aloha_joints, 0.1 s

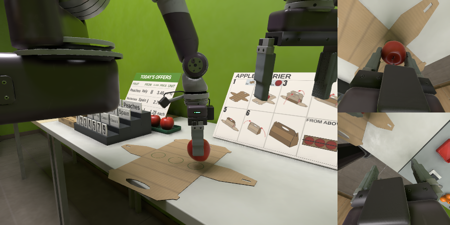R joints 29 13 22 111 14 34 -101, 372 -324 241, 7 12 -99, 87 -50 0, 94. L joints -40 47 26 86 -1 19 2, 385 -78 67, 3 -2 -100, -62 -78 0, 64. Torso joints 832. Base. Camera 6 -500 277, 55 81 -20, 83 -56 -1
[-0.690, 0.813, 0.447, 1.503, -0.014, 0.336, 0.034, 0.69, 0.500, 0.234, 0.383, 1.936, 0.253, 0.599, -1.761, 1.00, 0.832, 0.000, 0.000, 0.000]

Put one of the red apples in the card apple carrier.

[-0.678, 0.818, 0.456, 1.507, -0.013, 0.317, 0.021, 0.66, 0.499, 0.234, 0.383, 1.936, 0.252, 0.599, -1.760, 1.00, 0.832, 0.000, 0.000, 0.000]
